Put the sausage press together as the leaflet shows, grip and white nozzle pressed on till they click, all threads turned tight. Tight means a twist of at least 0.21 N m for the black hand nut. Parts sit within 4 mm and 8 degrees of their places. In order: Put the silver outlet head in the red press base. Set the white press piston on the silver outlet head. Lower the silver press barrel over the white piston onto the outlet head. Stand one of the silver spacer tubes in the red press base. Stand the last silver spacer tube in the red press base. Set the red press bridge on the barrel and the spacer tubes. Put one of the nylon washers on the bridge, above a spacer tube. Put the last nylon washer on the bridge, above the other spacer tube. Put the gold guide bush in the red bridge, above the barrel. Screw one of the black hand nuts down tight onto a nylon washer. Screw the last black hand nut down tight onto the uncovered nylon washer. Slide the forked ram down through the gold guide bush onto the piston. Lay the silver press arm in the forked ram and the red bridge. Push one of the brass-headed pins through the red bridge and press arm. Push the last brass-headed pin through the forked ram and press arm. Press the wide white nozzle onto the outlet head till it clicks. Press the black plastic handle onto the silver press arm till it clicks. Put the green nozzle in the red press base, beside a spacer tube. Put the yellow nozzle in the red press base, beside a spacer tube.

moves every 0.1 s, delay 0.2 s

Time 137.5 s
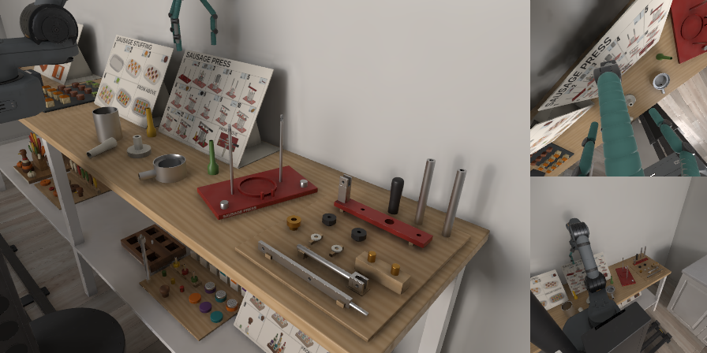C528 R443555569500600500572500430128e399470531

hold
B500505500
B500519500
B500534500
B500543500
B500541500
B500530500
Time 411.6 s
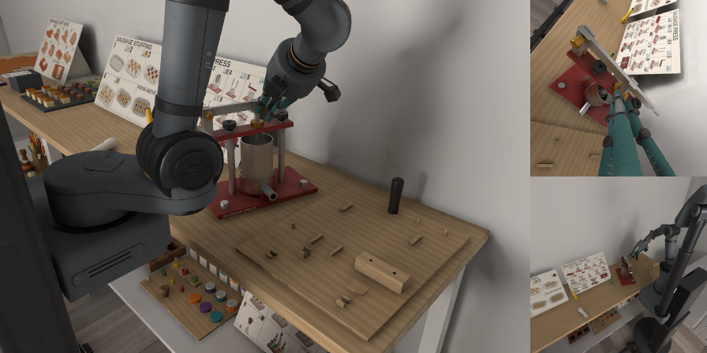C528 R501572474467570563466429562017e483492398

R496500508
R496500507
R496500506
hold
R499500502
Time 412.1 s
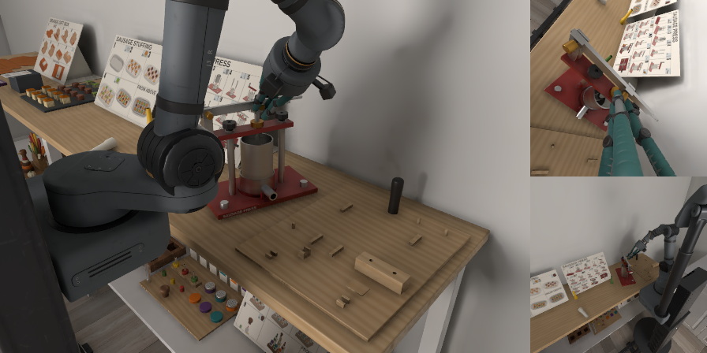C528 R499572477467570563466429562017e482491400

hold
hold
hold
hold
hold
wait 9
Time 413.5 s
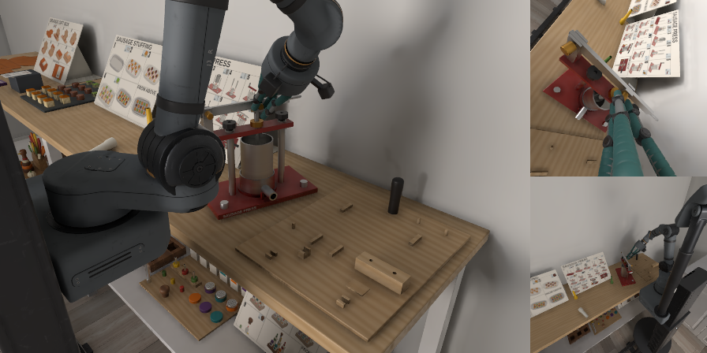C528 R499572478467570563466429562017e482491400

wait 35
R499500502500499500510
R499500502500499500509
hold
hold
R502496496
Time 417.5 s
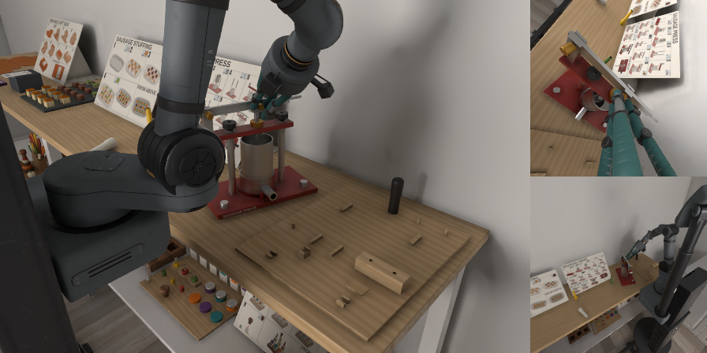C528 R498572478466571562465429561026e482492401

R505489489
R505482486501499499532e494500485
R501478488501496496500e491499485
R489475497502490490500
R472474512504482483500
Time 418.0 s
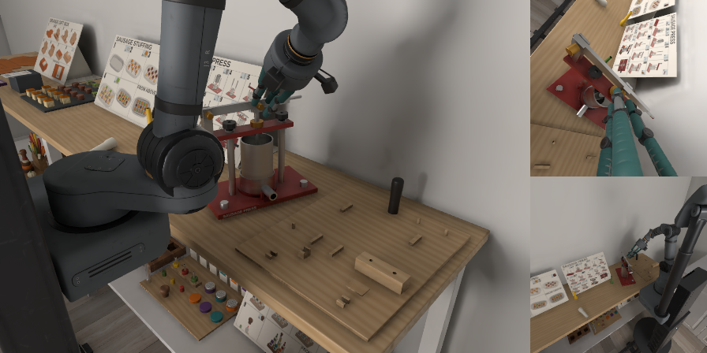C528 R500566474467571562464429561027e479491396

R462477521504477479500
R463482521503478479500
R463491520504477480500
R458504523504473479500
R453515526503470477500e501500510
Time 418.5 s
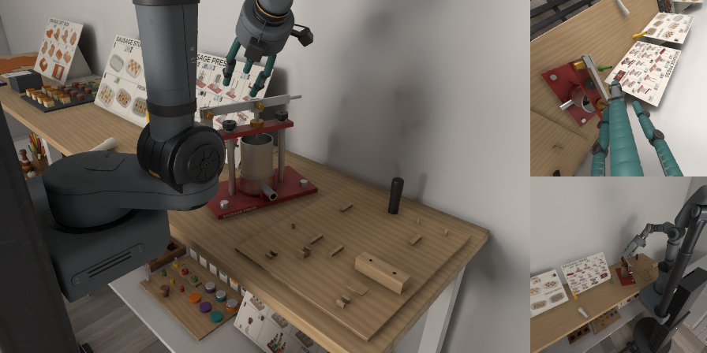C528 R484554481472578556424446537058e468490393

R451520528503468477500e505500516
R451522527503467477500
R451525527503467478500
R452527527502467480500
R452528526501466480500
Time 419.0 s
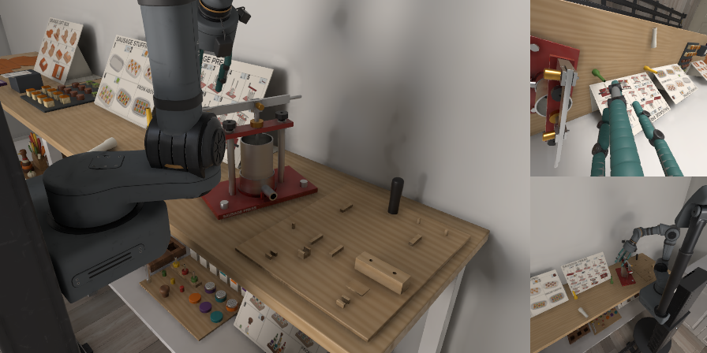C528 R458564495477586546403485481058e468490405

R452527526501466481500
R452527527501466482500
R452527527500465483500
R452528526499464483500
R453528526499464484500
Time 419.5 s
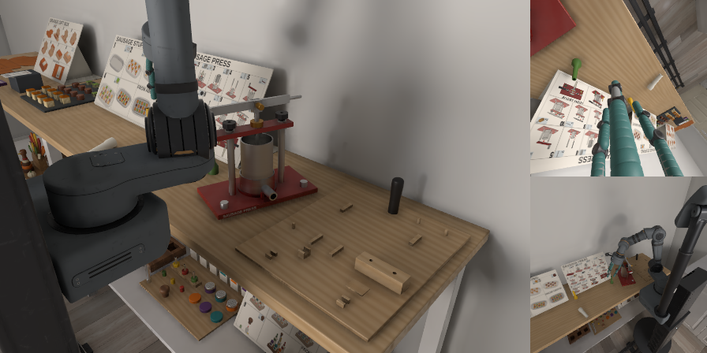C528 R431579509484592535435517426058e458492433

R453528527498464486500
R453528527498464487500
R454528527497464487500
R453528527497464488500
R453528527496464489500
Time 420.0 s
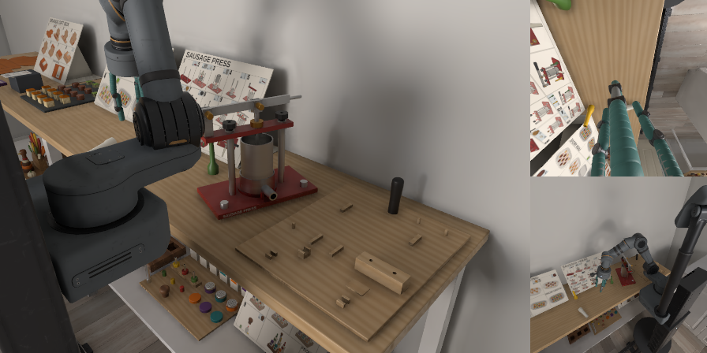C528 R405594523492597522504523403058e435502462

R455528526496463490500
R457528525496465492500
R462525522496469494500
R469522518496475495500
R476519515497481497500
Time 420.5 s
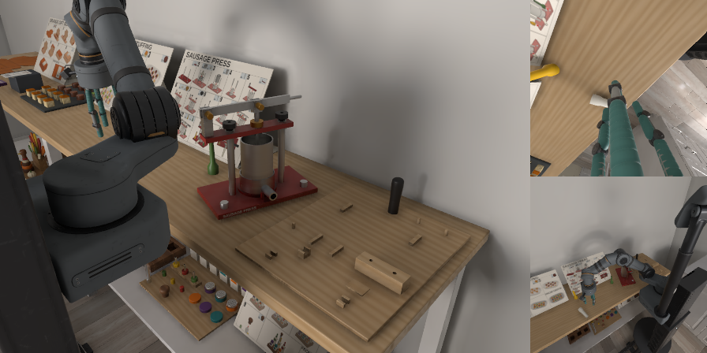C528 R379609537500599510568508427058e409521483

R483518512498486498500
R490513507499491499500
R495507503
R499501502501499500500
hold
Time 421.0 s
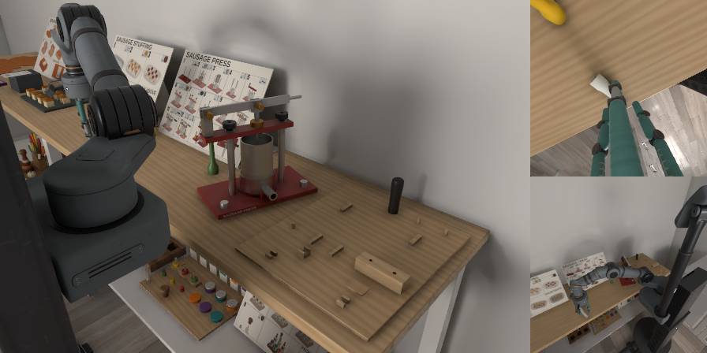C528 R369618542503600505586500450058e398532490

hold
R501511501
R501521502
R501524502
R500520502501500501460
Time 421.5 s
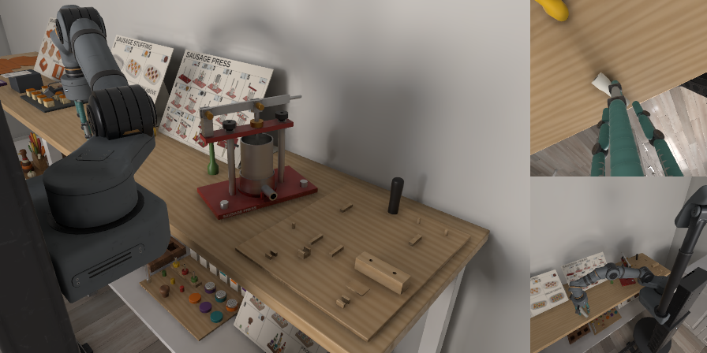C528 R369621543503600506587500450058e398534491

R501511500501500501460
R501503500500500500460
R500500500500500500460
R499500500500500500460
R500500500500500500463
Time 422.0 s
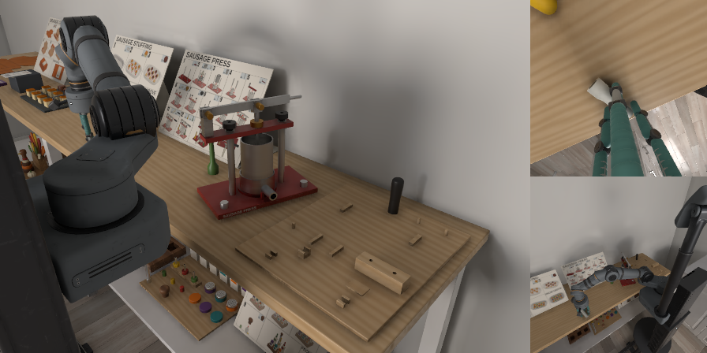C528 R369628544503600506587501450041e398537492

hold
hold
hold
hold
hold
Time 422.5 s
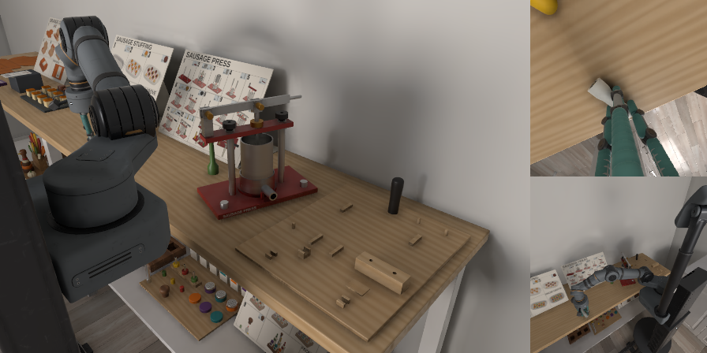C528 R369628544503600506587501450035e398537492

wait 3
R500499499
R503491498
R508482495500498500500
R520473487500496500500
R531468478499494500500
R539466474498493500500
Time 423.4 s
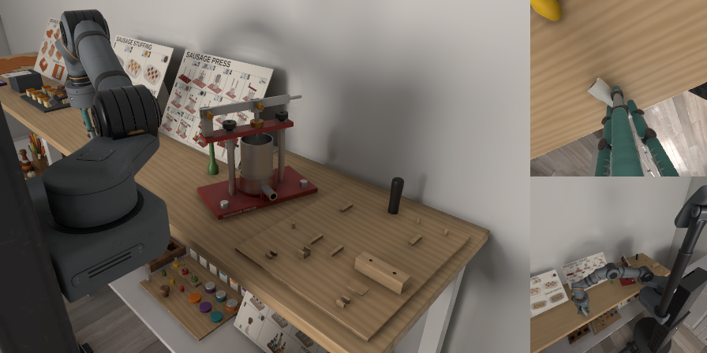C528 R373621541503600507588501453035e402529489

R541468472498493500500
R541469471498493499500
R542469470498492499500
R543470470497492499500
R543471470497492499500
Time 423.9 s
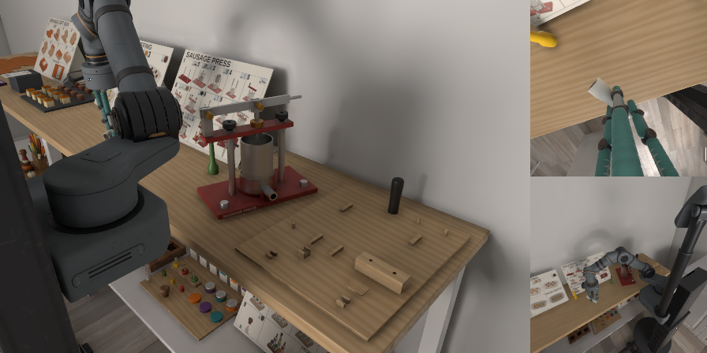C528 R395603526501600507594501466035e423509474

R542471471498492499500
R542471471498492499500
R543470470498492499500
R543470470498492499500
R543471471498492499500
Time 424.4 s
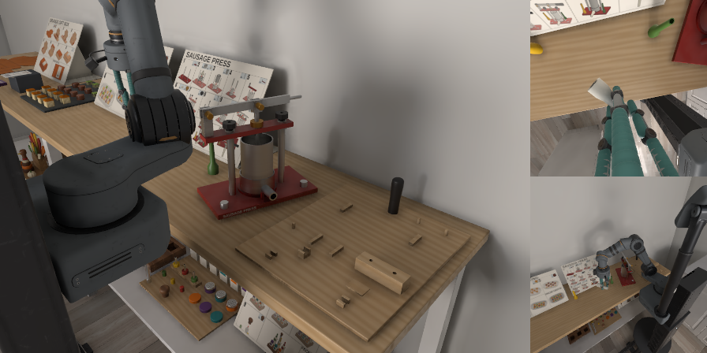C528 R419587511501600506598500480035e442497455

R543471471497492499500
R543471471497492499500
R543471471498492499500
R543471470498492499500
R544472470498492499500
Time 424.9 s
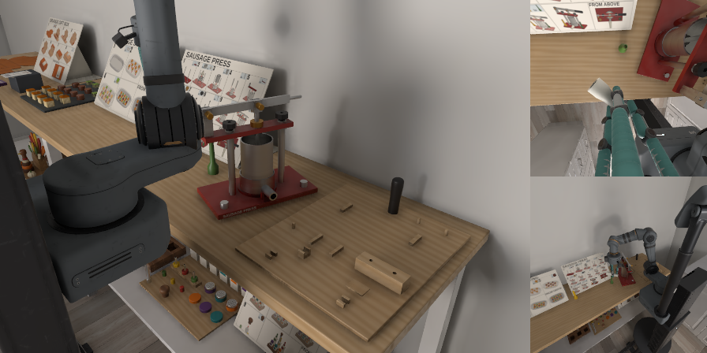C528 R442571495501600505600500496035e456491435

R544473470498492500500
R544475470498492500500
R546477469498491499500
R546480469498491499500
R547485469498491499500
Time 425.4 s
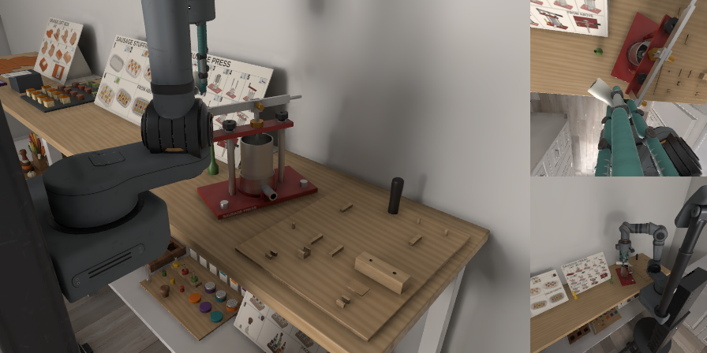C528 R466556479500600504599500512035e464490418

R547494469499491500500
R546509469499492500500
R543524471499492499500
R537536475499493499500
R532543479499494499500
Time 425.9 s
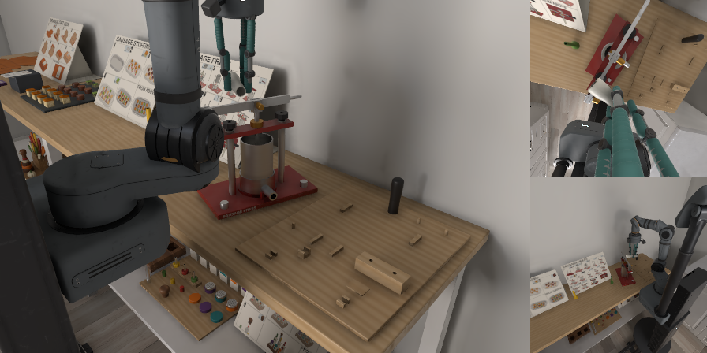C528 R493560461500600502596500530035e469490407

R528547482500495499500
R526549483500496499500e514501498
R523551485500496499500
R521553487501496500500
R519552489501496500500
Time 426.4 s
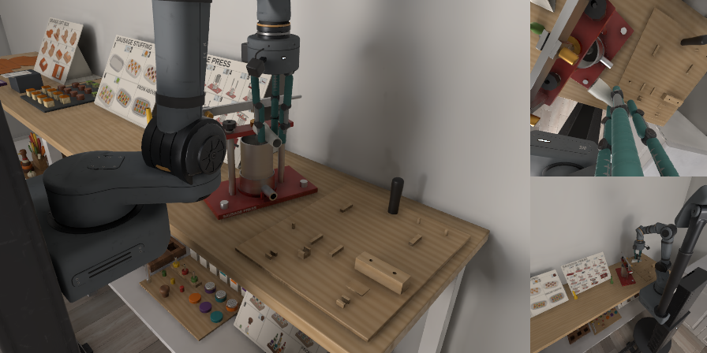C528 R507584452500600500593500538035e476491406

R517550491501496499500
R513544494
R509537498500498499500
R506532501
R503531502500499499500
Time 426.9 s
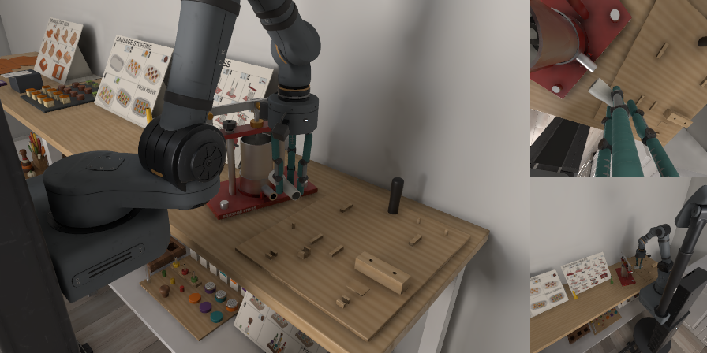C528 R515610448499600500590500543035e488496415

R501527504
R499522505
R499512504
hold
hold
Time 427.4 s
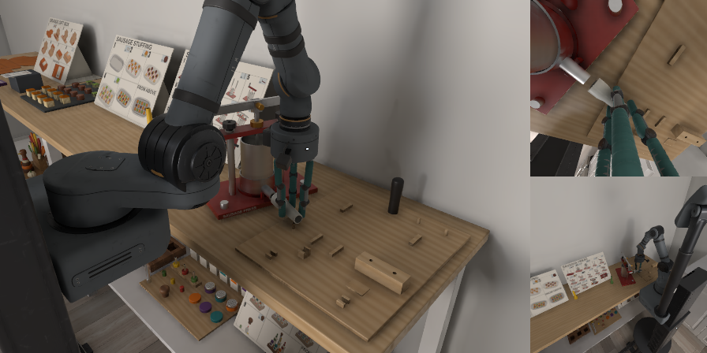C528 R516623450500600500590500544035e494501423

hold
R499498500
R498497500
R497498501
R497500503
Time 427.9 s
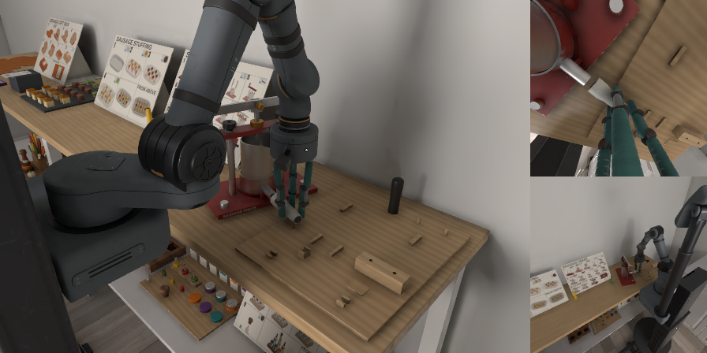C528 R516622450500600500590499544035e494500423

R498500504
R499500504
R498500504
R498500504
R498500504501499500500
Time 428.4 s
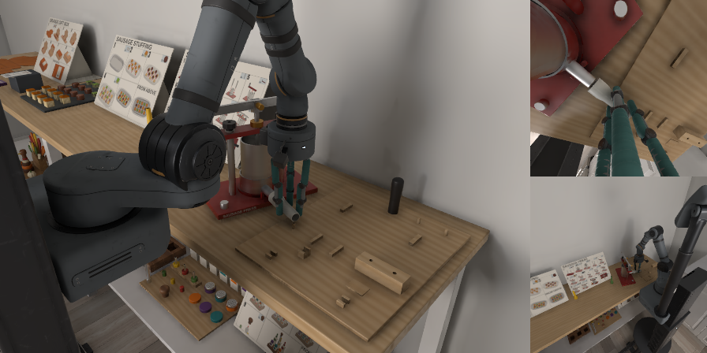C528 R514622452500600500590500544035e493500424

R498500503
R498500503
R498500503
hold
hold
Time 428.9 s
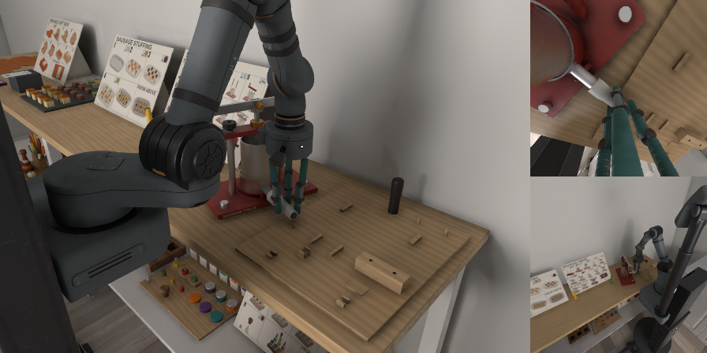C528 R513622453500600501589499545035e493501425

hold
R498499505
R496499509
R495500510
R496500509
R496500509
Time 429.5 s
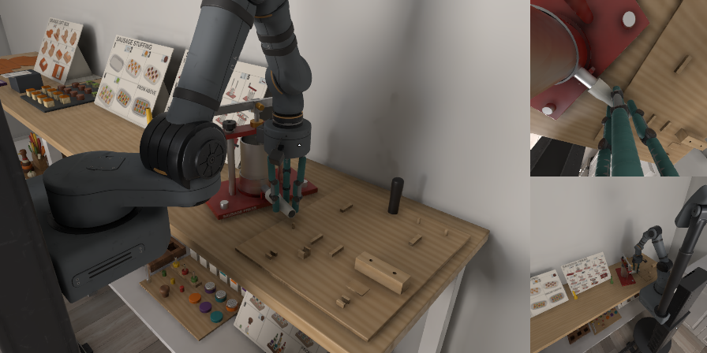C528 R512622455500600500590500544035e492501427

R495500510
R496500508
hold
hold
R498500505
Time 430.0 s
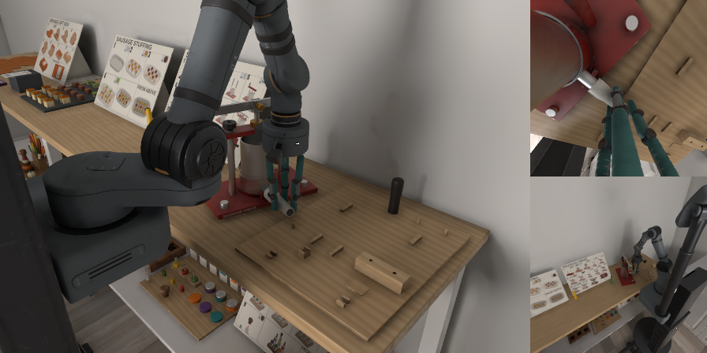C528 R512622456500600500590500544035e492501428

R500500502
R501500499
R502500497
hold
hold
hold
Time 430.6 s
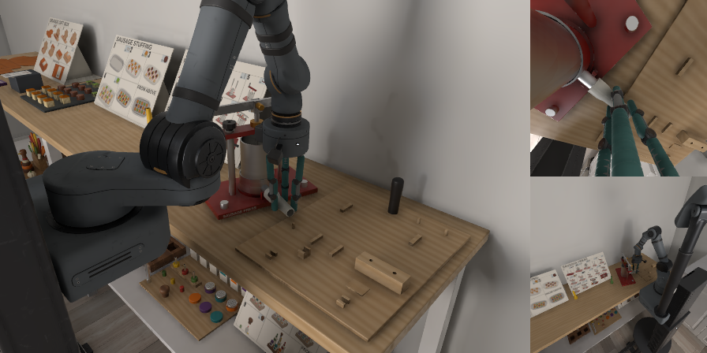C528 R512622456500600501589499545035e492501427

R500499499
R499499501
hold
R499500501500500500515
hold
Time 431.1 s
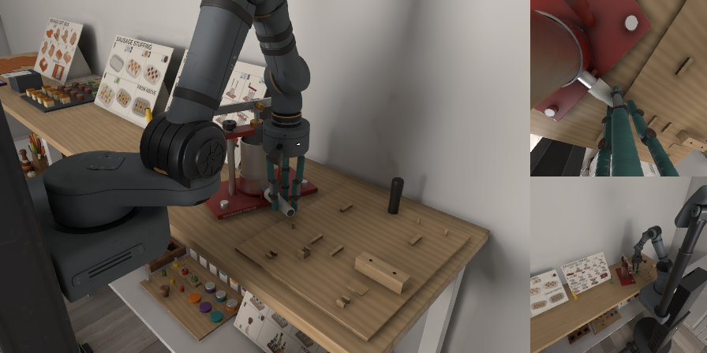C528 R512622456500600501589499545035e492501427

hold
hold
hold
hold
R501498500
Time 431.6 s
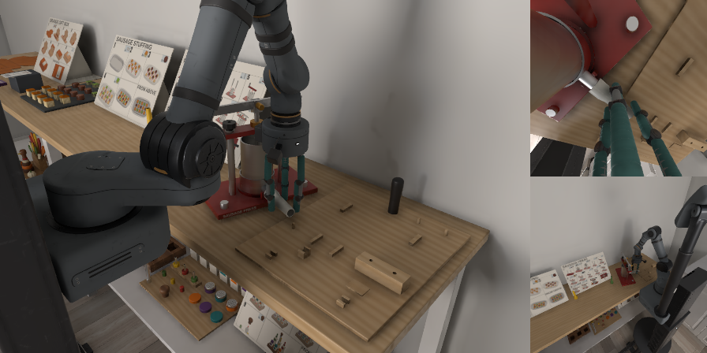C528 R512622456500600501589499545050e492501427

R500488500
R501479500500500500496
R504476500500501499500
R511477500500503497500
R529481501500508492500
R547485502500512487500
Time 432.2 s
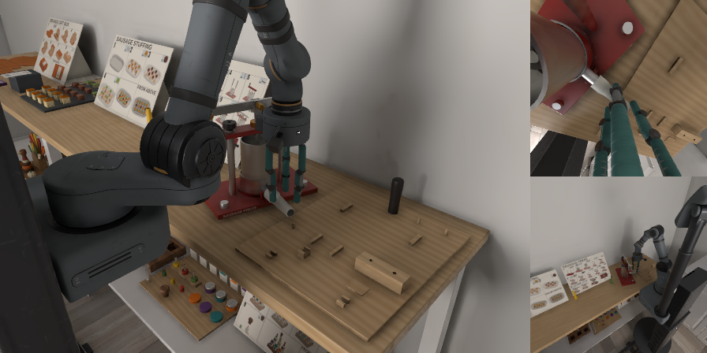C528 R513613456502600501590498544046e488497421

R558488503501514483500
R563491503502515481500
R564493503504515480500
R562495503505515480500
R555496503505512483500e515512507
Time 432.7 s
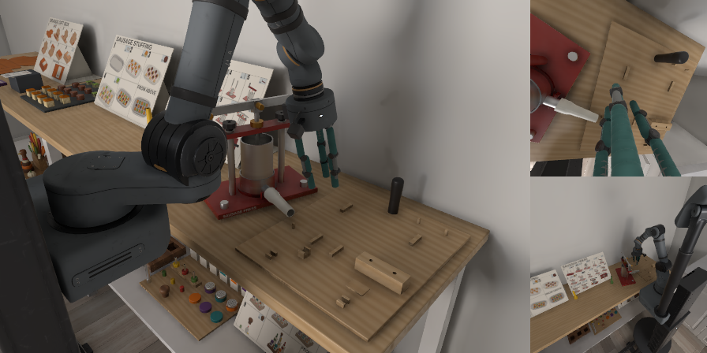C528 R541606457529596500594472521046e491498423

R546499503504509486500
R535502501503507489500
R525504502503505492500
R513503502
hold
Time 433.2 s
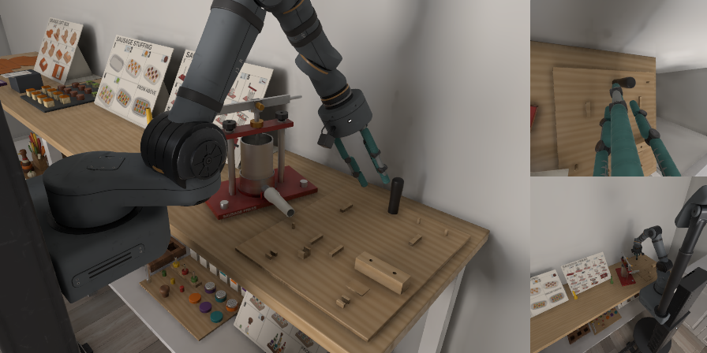C528 R566605458552586499586448500046e499504427

hold
R500501500
R502502500
R506509499
R510517499
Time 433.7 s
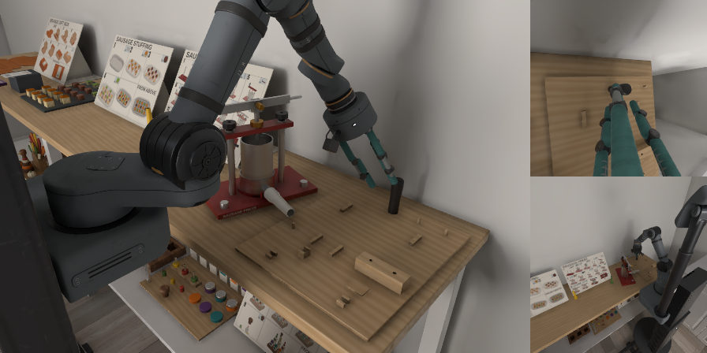C528 R569606459554584500584446499046e499504427

R511519500
R510517501
R506509500
R502502500
hold
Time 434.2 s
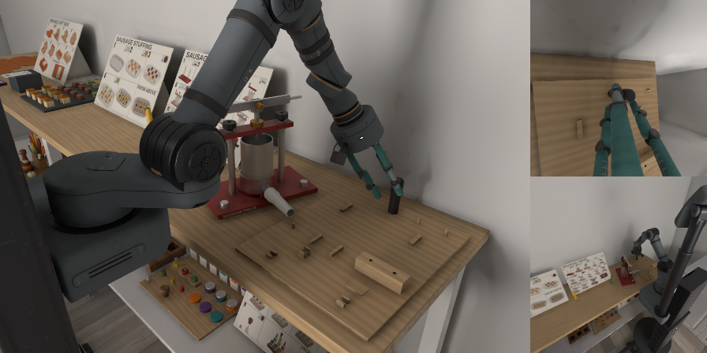C528 R574615459554584499584446499046e505510430

Re500498503
R500500500500500500460
R500501500500500500460
R500501500500500500460
R500500500500500500461
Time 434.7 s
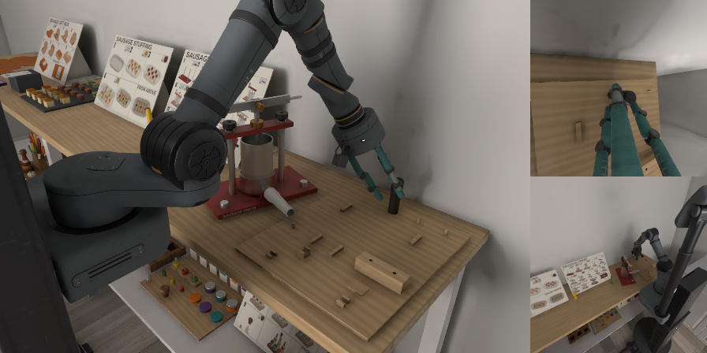C528 R574615459554584500584446499042e505510430

hold
hold
hold
hold
hold
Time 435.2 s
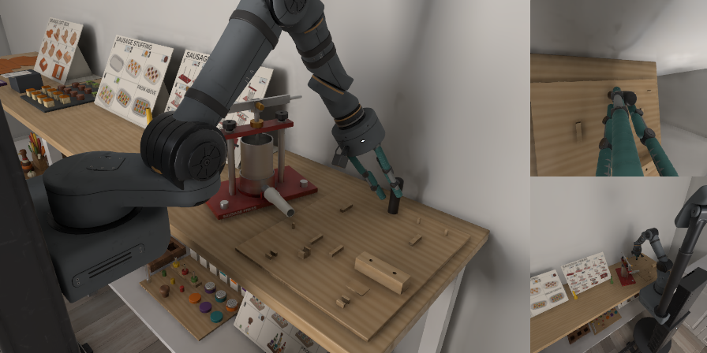C528 R574615459554584499584446499031e505510430

R500494500
R500484500
R499480499502501500500
R499483498506504501500
R498488495514510502500
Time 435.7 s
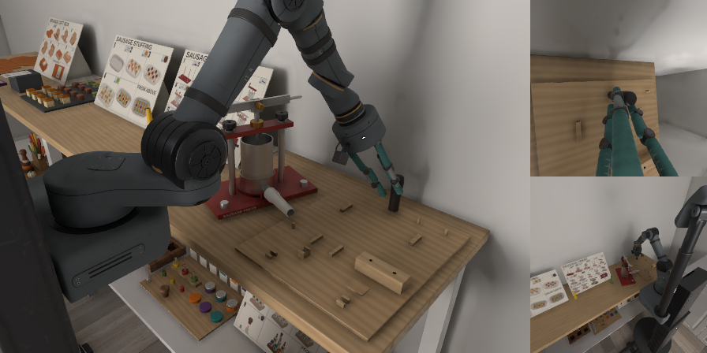C528 R574609459554584500584446498031e503506429

R496491492523516504500
R495493491525517505500
R495497492522514506500
R495500495519512506500
R496500495518512506500
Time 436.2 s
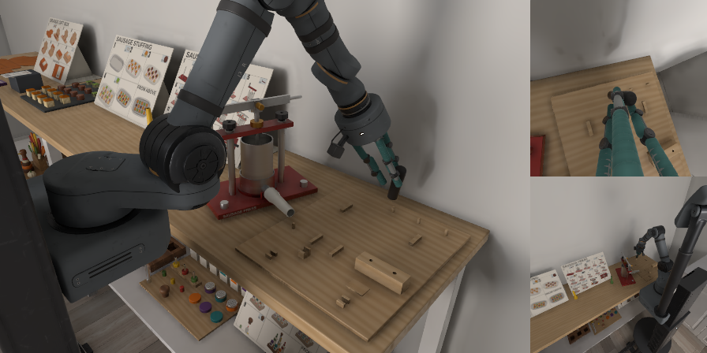C528 R572604455551585516583458463031e501502415

R498499493515511505500e501503477
R499500493512508504500e500510472
R496502496510506505500e497512474
R495502498510505505500e496513477
R494501501510505505500e494514479
